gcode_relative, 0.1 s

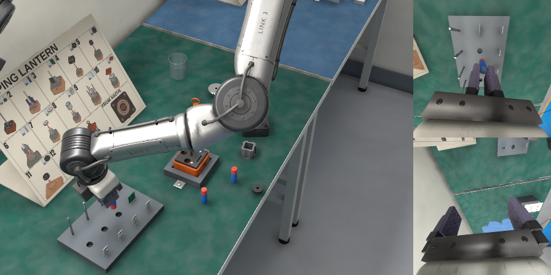R 576 -150 359, 0 0 -100, 0 100 0, 94. L 431 21 110, -22 6 -97, 27 96 0, 13. Base. Camera 1008 584 1046, -63 -34 -70, -47 88 -1

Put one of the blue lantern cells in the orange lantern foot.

T2 G91 G1 X-20.9 Y3.2 Z0.8 A0.0 B-0.4 C-6.1 S9.4
